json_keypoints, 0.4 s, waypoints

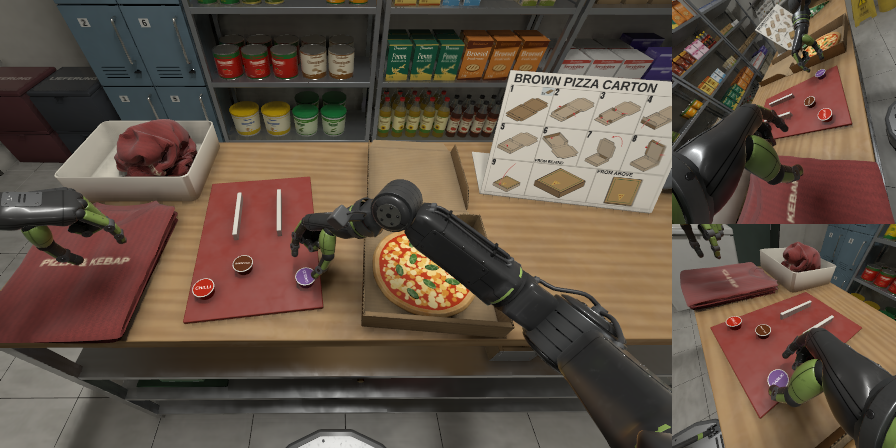R 440 61 79, -33 38 -87, 76 65 0, 31, tips 15 15 124, 15 79 125, 6 43 74, -10 40 65, -21 39 59. L 421 406 156, 9 -16 -98, -50 85 -19, 39, tips 18 -8 124, 21 -81 126, 7 -44 74, -10 -41 66, -21 -39 60. Base. Head 0 49. Camera 101 3 577, 66 0 -75, 0 -100 0
{"right": {"points": [479.6, 15.1, 182.6, 420.7, 43.8, 78.8, 459.8, 77.2, 78.6], "thumb": [14.9, 14.8, 124.3], "index": [14.8, 79.1, 125.3], "middle": [6.4, 43.2, 74.2], "ring": [-10.0, 39.9, 65.5], "little": [-21.1, 39.3, 59.4]}, "left": {"points": [409.3, 425.0, 273.4, 405.9, 431.1, 150.0, 435.3, 380.7, 161.0], "thumb": [18.2, -7.8, 124.2], "index": [21.5, -80.9, 125.9], "middle": [6.6, -43.5, 74.0], "ring": [-9.7, -40.7, 65.7], "little": [-21.5, -38.9, 59.7]}, "base": [0.0, 0.0, 0.000], "head": [-0.002, 0.850]}

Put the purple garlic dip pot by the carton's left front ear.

{"right": {"points": [479.2, 14.0, 176.5, 419.7, 41.9, 72.5, 460.7, 76.9, 72.4], "thumb": [14.9, 11.8, 124.3], "index": [14.8, 82.1, 125.3], "middle": [6.4, 43.5, 73.7], "ring": [-10.0, 39.9, 65.7], "little": [-21.6, 39.3, 59.7]}, "left": {"points": [409.3, 424.3, 273.8, 405.9, 430.4, 150.4, 435.4, 379.9, 161.4], "thumb": [18.3, -7.8, 124.1], "middle": [6.7, -43.6, 73.5], "little": [-21.1, -39.0, 59.2]}, "base": [0.0, -0.2, 0.000], "head": [0.001, 0.848]}
